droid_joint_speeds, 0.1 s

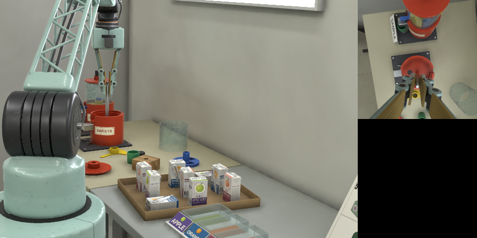R joints -26 57 50 0 73 166, 964 445 225, 1 0 -100, 64 -77 0, 13. Torso joints 157. Base. Camera -869 -736 625, 88 41 -23, 43 -90 3

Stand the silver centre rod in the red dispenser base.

[0.01, -0.01, 0.03, 0.00, -0.02, 0.00, 0.85, 0.000, 0.000, 0.000, 0.00]
